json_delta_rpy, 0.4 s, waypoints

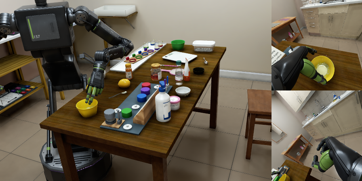R 375 -224 915, 41 87 -26, 90 -43 -1, 9, tips 18 30 106, 18 65 108, 6 43 74, -10 40 66, -21 39 60. L 409 230 856, 4 -47 -88, -99 -11 2, 96, tips 16 12 123, 23 -106 124, 6 -106 125, -10 -40 69, -22 -38 62. Base. Camera 1716 437 1514, -89 3 -45, 8 99 -9

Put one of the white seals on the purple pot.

{"right": {"position": {"x": 0.1, "y": 0.0, "z": 0.0}, "index": {"index_x": 0.2, "index_y": -0.9, "index_z": -0.2}, "middle": {"middle_x": 0.0, "middle_y": 0.0, "middle_z": -0.3}, "ring": {"ring_x": 0.0, "ring_y": -0.1, "ring_z": -0.1}, "little": {"little_x": 0.2, "little_y": 0.0, "little_z": 0.1}}, "left": {"position": {"x": 8.9, "y": 29.1, "z": 16.1}, "rotation": {"roll": 2.7, "pitch": -0.2, "yaw": -3.3}, "grip": 0.74, "thumb": {"thumb_x": -0.6, "thumb_y": -18.2, "thumb_z": 0.7}, "index": {"index_x": -0.1, "index_y": 17.5, "index_z": 0.9}, "middle": {"middle_x": 0.0, "middle_y": 16.3, "middle_z": 0.1}, "ring": {"ring_x": -0.1, "ring_y": -0.5, "ring_z": -3.1}, "little": {"little_x": 0.0, "little_y": -1.0, "little_z": -3.0}}}
